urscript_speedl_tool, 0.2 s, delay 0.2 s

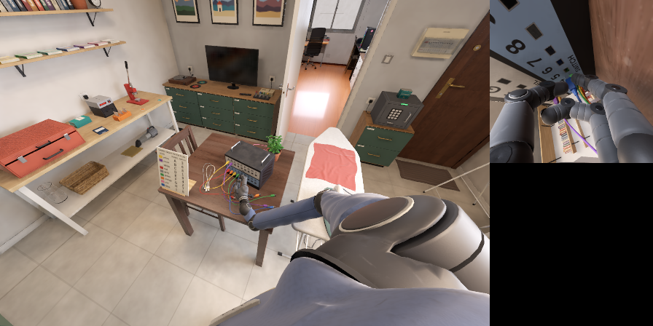R -44 917 808, -18 8 98, -54 82 -17, 0, tips 0 -16 167, 15 9 176, -15 -25 119. Base. Camera 1736, 0 69 73, 100 0 0

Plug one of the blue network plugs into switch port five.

speedl(in_tool([0.007, -0.005, 0.007, -0.01, 0.00, -0.04]), a=5)
rq_move(255)
set_thumb([0.000, 0.000, 0.000])
set_index([0.000, 0.000, 0.000])
set_middle([0.000, 0.000, 0.000])
set_base([0.000, 0.000, 0.00])
